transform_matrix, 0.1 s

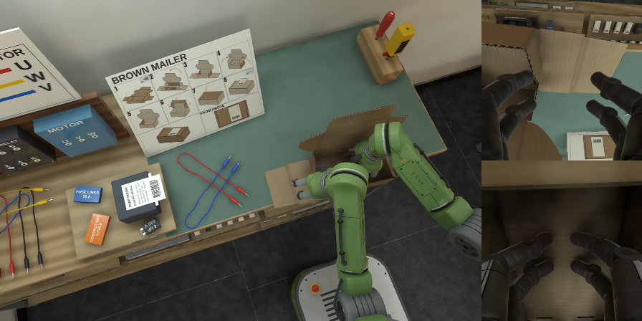R 501 -24 17, 0 0 -100, -100 7 0, 18, tips 19 -17 146, 18 17 146, -18 18 146, -18 -17 146. L 482 156 100, 27 4 -96, -4 100 3, 62, tips 18 39 147, 18 -39 147, -18 -38 147, -18 38 147. Base. Camera 303 429 1092, 29 -9 -95, -30 -95 0
right matrix: -0.072 -0.997 0.004 0.501 -0.997 0.072 0.002 -0.024 -0.003 -0.004 -1.000 0.017; gripper: 0.018; thumb: 0.019 -0.017 0.146; index: 0.018 0.017 0.146; middle: -0.018 0.018 0.146; ring: -0.018 -0.017 0.146
left matrix: -0.961 -0.036 0.275 0.482 -0.027 0.999 0.039 0.156 -0.276 0.030 -0.961 0.100; gripper: 0.062; thumb: 0.018 0.039 0.147; index: 0.018 -0.039 0.147; middle: -0.018 -0.038 0.147; ring: -0.018 0.038 0.147
base: 0.000 0.000 0.000

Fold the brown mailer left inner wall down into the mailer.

right matrix: -0.074 -0.997 0.002 0.500 -0.997 0.074 -0.002 -0.026 0.002 -0.002 -1.000 0.003; gripper: 0.027; thumb: 0.019 -0.022 0.148; index: 0.018 0.020 0.148; middle: -0.018 0.019 0.148; ring: -0.018 -0.023 0.148
left matrix: -0.841 -0.159 0.517 0.456 -0.117 0.987 0.113 0.200 -0.528 0.034 -0.848 0.096; gripper: 0.065; thumb: 0.018 0.040 0.147; index: 0.018 -0.041 0.147; middle: -0.018 -0.040 0.147; ring: -0.018 0.040 0.146
